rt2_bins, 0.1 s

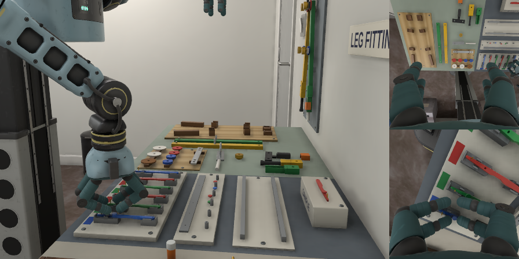R 276 -342 10, -5 8 -100, 88 47 0, 8, tips 19 -12 109, 19 12 109, -19 12 109, -19 -12 109. L 434 125 409, 0 0 -100, 0 -100 0, 112, tips 19 66 131, 19 -66 131, -19 -66 131, -19 66 131. Base. Camera 515 -957 316, -13 97 -23, 99 13 -1

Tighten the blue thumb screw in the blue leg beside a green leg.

0 126 125 129 128 128 172 238 128 128 128 128 128 128 128 128 128 128 128 128 128 128 128 128 128 128 0 128 128 128 128 128 128 128 128 128 128 128 128 128 128 128
